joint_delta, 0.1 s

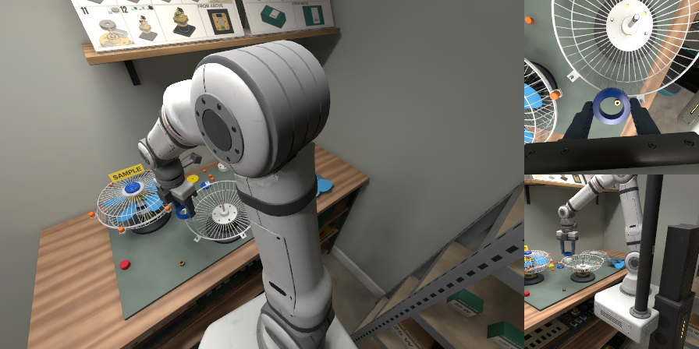R joints -20 8 119 0 53 -102, 450 143 215, 0 0 -100, -85 -52 0, 51. Torso joints 519. Base. Camera -3 111 707, 66 -35 -67, -47 -88 0

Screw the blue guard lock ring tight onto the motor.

R572491512498493233490 B500500500
